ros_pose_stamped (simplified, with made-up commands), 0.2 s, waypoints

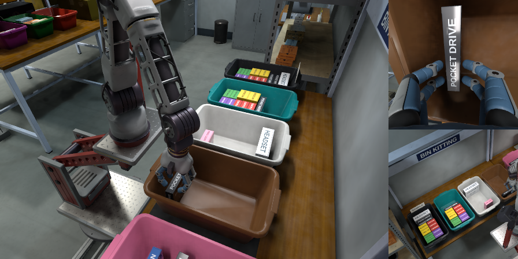R 580 -189 103, -12 0 -99, 99 3 -12, 36, tips 18 -26 147, 18 26 146, -18 26 146, -18 -26 146. Base. Camera 836 -613 731, -31 70 -64, 92 40 0
pose: {position: {x: 0.5798, y: -0.1890, z: 0.1026}, orientation: {x: -0.696, y: -0.715, z: 0.043, w: 0.041}}
gripper: {position: 0.0359}
thumb: {thumb_x: 0.0182, thumb_y: -0.0259, thumb_z: 0.1466}
index: {index_x: 0.0184, index_y: 0.0260, index_z: 0.1464}
middle: {middle_x: -0.0184, middle_y: 0.0256, middle_z: 0.1464}
ring: {ring_x: -0.0184, ring_y: -0.0261, ring_z: 0.1461}
base: {forward: 0.0000, left: 0.0000, turn_left: 0.000}

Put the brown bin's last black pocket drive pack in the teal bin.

pose: {position: {x: 0.5800, y: -0.1890, z: 0.1006}, orientation: {x: -0.697, y: -0.715, z: 0.043, w: 0.041}}
gripper: {position: 0.0360}
thumb: {thumb_x: 0.0182, thumb_y: -0.0249, thumb_z: 0.1465}
index: {index_x: 0.0184, index_y: 0.0261, index_z: 0.1464}
middle: {middle_x: -0.0184, middle_y: 0.0258, middle_z: 0.1463}
ring: {ring_x: -0.0184, ring_y: -0.0262, ring_z: 0.1460}
base: {forward: 0.0000, left: -0.0002, turn_left: 0.000}
